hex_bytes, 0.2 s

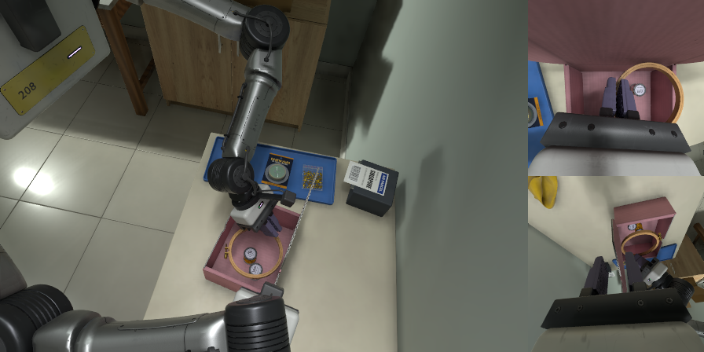R 44 598 107, 12 94 32, -93 0 36, 30. L 67 720 304, 55 77 -34, -52 0 -85, 6. Base. Camera 856, 6 85 53, 100 -7 0

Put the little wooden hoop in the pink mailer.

800800800800800800AF57147EF91D800800800FFE800800800
